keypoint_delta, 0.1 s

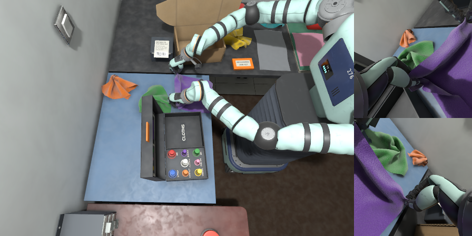R 6 821 599, -1 100 0, -100 -1 -6, 0, tips 12 26 104, 18 36 103, 5 34 103. L 8 819 414, 0 100 0, 98 0 -18, 0, tips 13 -34 105, 18 -41 105, 5 -38 105. Base. Camera 870, 2 92 39, 100 -2 0

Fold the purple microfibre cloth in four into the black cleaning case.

R510481501503499499503500499t503523491i498487493m499497498 L512482500500500499500500500t502477490i497514493m500507496 B500500500
